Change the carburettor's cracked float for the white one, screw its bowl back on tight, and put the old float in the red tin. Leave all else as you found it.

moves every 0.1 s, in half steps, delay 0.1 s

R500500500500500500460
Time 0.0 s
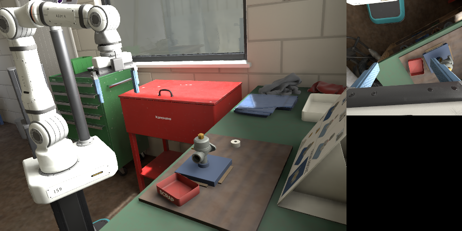C521 R451559444500600501582500558110e365493480

R511500500500510500460
R533500500499526499460
R555502501499540499460
R573504503500554500460
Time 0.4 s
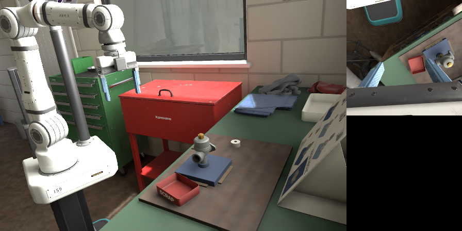C521 R455559444500600500588500547085e367493479

R588506503500560500460
R598512502500562500463
R600518502500562500500
R600524502500562497500
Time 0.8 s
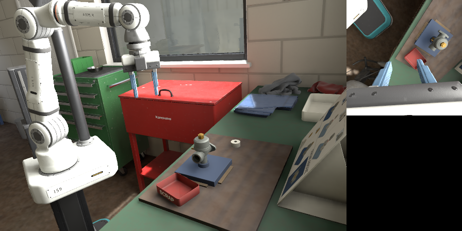C521 R475561445499600500600501504049e383496474

R599534504500562497500
R596542504500562497500
R589554502499564499500
R581564502499564499500
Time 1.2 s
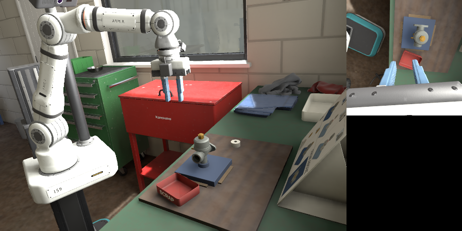C521 R496569446500600500591500458034e403502470

R564568501500562497500
R547566500500562497500
R528554501500556497500
R517542501501544499500
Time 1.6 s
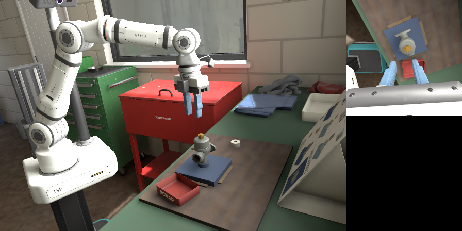C521 R508584446500600500562500421034e417510468

R507526499500528500500
R501510499500512500500
hold
R499498501
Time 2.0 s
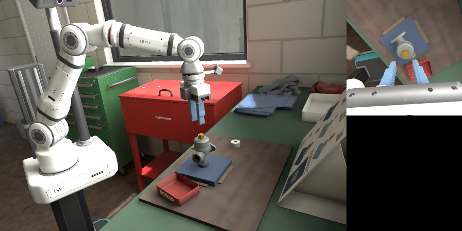C521 R510588446500600500547500412034e420512467

hold
R503512500
R507528499
R510540499
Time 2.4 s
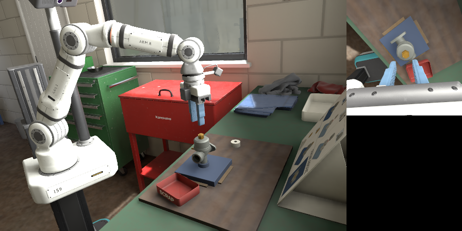C521 R510590446500600500547500412034e420512467

R507540499
R503538500
R501534499
R500528500
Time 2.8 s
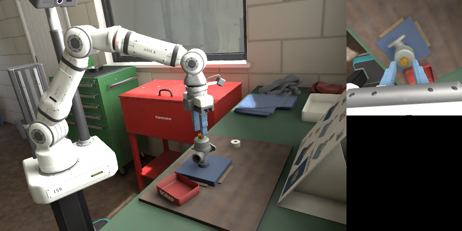C521 R511599446500600500547500412034e423515466

R500520500
R499512501
R500506500
hold
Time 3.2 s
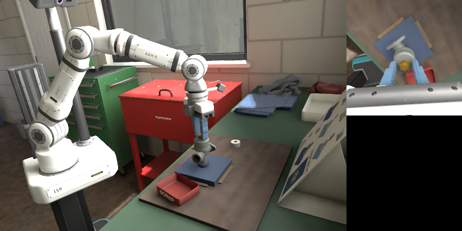C521 R511603446500600500547500412034e424515466

R500500500500500500466
hold
hold
hold
hold
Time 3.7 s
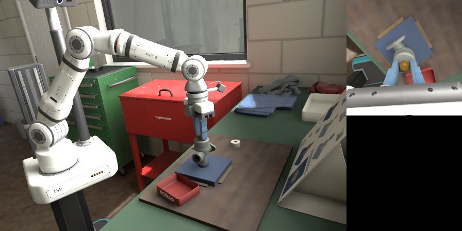C521 R511603446500600500547500412020e425515466

hold
hold
hold
R499500501500458500500
R500500500500412500500
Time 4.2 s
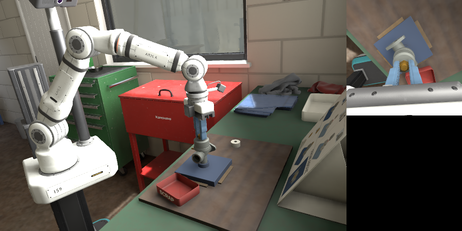C521 R511603446500600500550500414018e425515466

R500500500500390500500
R500500500500384500500
R500500500499382501500
R500500500499382501500
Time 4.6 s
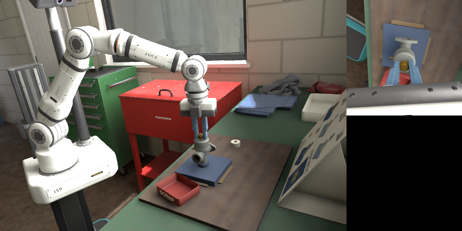C521 R511603446500600500598500478018e424515466

R500500500500382500500
R500500500500380500500
R500500500499380501500
R500500500499382501500
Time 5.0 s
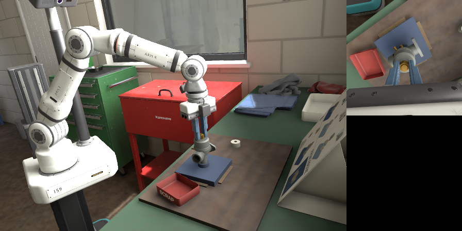C521 R511603446500600500578500562018e424515466

R500500500499382501500
R500500500499380501500
R500500500499380501500
R500500500499382501500
